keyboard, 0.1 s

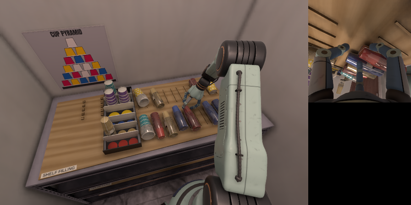R 210 682 573, -36 93 -10, 26 -1 -97, 57, tips 0 -37 147, 32 18 147, -31 18 147. Base. Camera 737, 0 75 66, 100 0 0

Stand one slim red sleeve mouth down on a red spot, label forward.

> a1 f3
